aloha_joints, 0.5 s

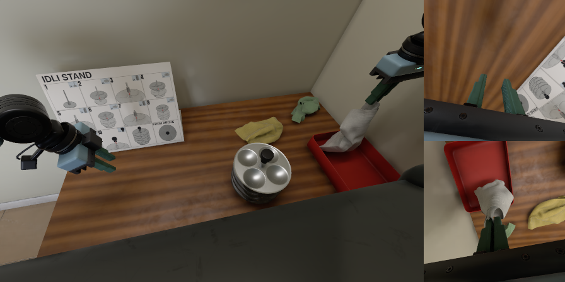R joints 104 79 -70 95 87 -104 14, 434 -533 256, 1 -5 -100, -2 100 -5, 2. L joints 107 59 -94 117 91 -70 -24, 441 226 143, 5 -26 -97, 99 16 1, 29. Torso joints 454. Base. Camera 157 -14 560, 58 -12 -80, -20 -98 0
[1.872, 1.032, -1.645, 2.039, 1.586, -1.228, -0.421, 0.26, 1.821, 1.387, -1.222, 1.662, 1.523, -1.816, 0.238, 0.02, 0.454, 0.000, 0.000, 0.000]

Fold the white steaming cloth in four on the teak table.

[1.862, 1.029, -1.651, 2.032, 1.582, -1.220, -0.424, 0.26, 1.953, 1.301, -1.179, 1.636, 1.556, -1.997, 0.311, 0.05, 0.457, 0.000, 0.000, 0.000]
